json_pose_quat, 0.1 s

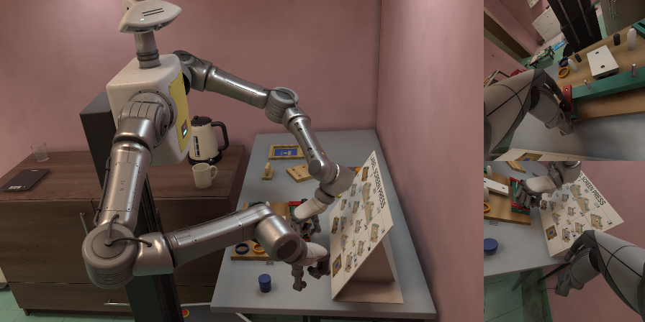R 465 -442 151, 0 0 -100, 74 67 0, 17, tips 16 27 122, 17 75 123, 7 47 80, -11 43 71. L 480 -131 57, 0 1 -100, 97 24 0, 17, tips 16 -27 122, 17 -74 123, 7 -47 80, -11 -43 71. Base. Camera 399 -1259 922, -7 89 -45, 99 3 -11
{"right": {"position": [0.465, -0.442, 0.151], "rotation": [0.001, 0.404, 0.915, -0.002], "gripper": 0.017, "thumb": [0.016, 0.027, 0.122], "index": [0.017, 0.075, 0.123], "middle": [0.007, 0.047, 0.080], "ring": [-0.011, 0.043, 0.071]}, "left": {"position": [0.480, -0.131, 0.057], "rotation": [0.005, -0.616, -0.788, -0.002], "gripper": 0.017, "thumb": [0.016, -0.027, 0.122], "index": [0.017, -0.074, 0.123], "middle": [0.007, -0.047, 0.080], "ring": [-0.011, -0.043, 0.071]}, "base": [0.000, 0.000, 0.000]}

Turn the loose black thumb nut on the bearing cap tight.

{"right": {"thumb": [0.016, 0.028, 0.122]}, "left": {"gripper": 0.015, "thumb": [0.016, -0.030, 0.122], "index": [0.018, -0.072, 0.123]}}
